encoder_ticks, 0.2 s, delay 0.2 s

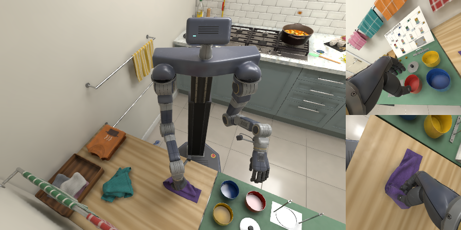R joints -2 19 -13 80 4 -98 -37, 414 -150 841, -36 -48 -80, 49 63 -60, 3, tips 15 33 125, 22 51 126, 4 51 126, -13 48 122, -28 49 110. L joints 19 -1 1 125 18 -79 -20, 429 253 1003, 18 -2 -98, -98 8 -18, 47, tips 15 -16 125, 21 -78 125, 4 -78 125, -13 -78 122, -28 -80 109. Torso joints 682. Base. Camera 819 -77 1899, -66 -9 -75, -7 100 -6
2021,2265,1897,2954,2094,936,1622,3,15,33,125,22,51,126,4,51,126,-13,48,122,-28,49,110,2262,2033,2056,3469,2254,1146,1819,47,15,-16,125,21,-78,125,4,-78,125,-13,-78,122,-28,-80,109,682,0,0,2048

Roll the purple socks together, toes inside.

1971,2342,1858,2821,2066,918,1629,0,17,55,117,20,38,121,4,46,123,-13,47,121,-28,48,110,2262,2033,2056,3470,2255,1146,1819,47,15,-15,124,21,-78,125,4,-78,125,-12,-78,121,-28,-80,109,682,0,0,2048
